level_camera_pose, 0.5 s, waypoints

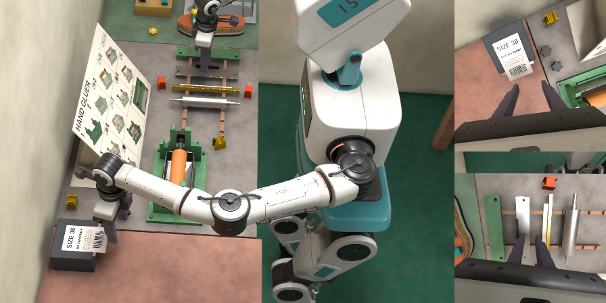R 11 1539 1544, 1 100 0, -18 0 -98, 26. L -207 1501 897, 0 100 0, 27 0 96, 61. Base. Camera 1616, 4 79 61, 100 -5 0
R503885636501600500482500402026 L448875474500600500527500596061 B500500500

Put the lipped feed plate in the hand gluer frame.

R505889646500600500496500400026
